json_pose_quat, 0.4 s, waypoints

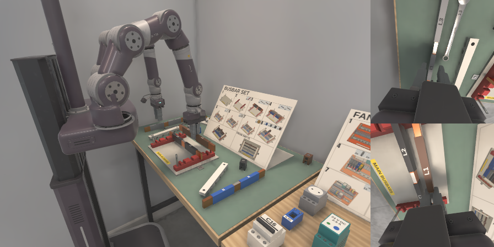R 401 -74 947, 0 0 -100, 99 16 0, 10. L 321 295 932, 1 -1 -100, 16 -99 1, 30. Base. Camera 60 -855 1361, 33 87 -38, 93 -37 -6
{"right": {"position": [0.401, -0.074, 0.947], "rotation": [0.001, 0.649, 0.761, -0.002], "gripper": 0.010}, "left": {"position": [0.321, 0.295, 0.932], "rotation": [0.003, 0.997, 0.082, 0.003], "gripper": 0.030}, "base": [0.000, 0.000, 0.000]}

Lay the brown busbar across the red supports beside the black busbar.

{"right": {"position": [0.395, -0.043, 0.933], "rotation": [0.003, 0.644, 0.765, 0.000], "gripper": 0.000}}
